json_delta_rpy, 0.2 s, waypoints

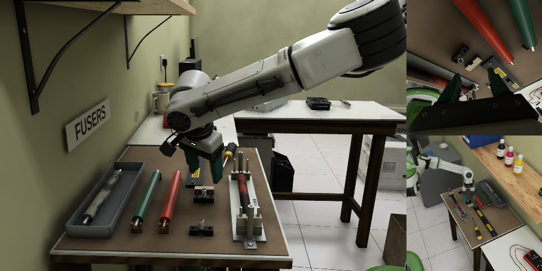R 746 118 62, -10 -35 -93, 84 -54 11, 60. Base. Camera 698 876 398, 7 -95 -31, -100 -7 0

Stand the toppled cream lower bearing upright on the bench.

{"arm": {"position": {"x": 0.9, "y": 0.8, "z": -0.5}, "rotation": {"roll": -4.2, "pitch": 4.3, "yaw": 14.1}}, "base": {"forward": 0.1, "left": 0.1, "turn_left": 0.0}}
